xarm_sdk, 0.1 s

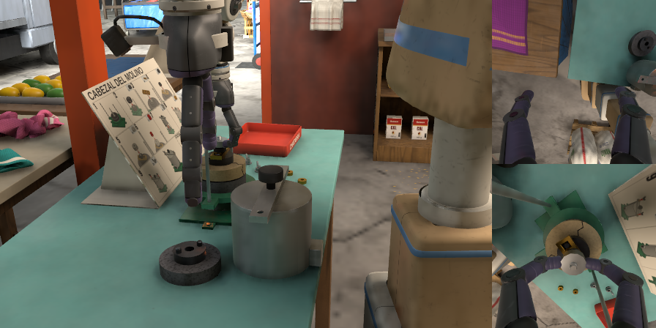R 432 -255 141, 0 0 -100, 70 -71 0, 28, tips 0 -23 130, 0 21 130. L 392 339 328, 0 0 -100, 0 -100 0, 126, tips 0 75 146, 0 -74 147. Base. Camera 323 855 522, 4 -93 -36, -100 -4 -3
right.set_servo_cartesian([432.4, -255.1, 140.6, -180.0, 0.1, 44.4])
right.set_gripper_position(189)
right.move_thumb(0.0, -23.4, 129.9)
right.move_index(0.0, 21.2, 130.4)
left.set_servo_cartesian([392.3, 339.2, 328.2, 179.9, 0.1, 0.0])
left.set_gripper_position(850)
left.move_thumb(0.0, 74.6, 146.0)
left.move_index(0.0, -74.0, 146.6)
base.move(0.0, 0.0, 0.0)

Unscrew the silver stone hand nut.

right.set_servo_cartesian([431.7, -255.4, 140.3, -179.9, 0.2, 42.9])
right.set_gripper_position(98)
right.move_thumb(0.0, -23.5, 128.9)
right.move_index(0.0, 20.2, 130.4)
left.set_servo_cartesian([392.2, 339.4, 328.3, 180.0, 0.1, 0.0])
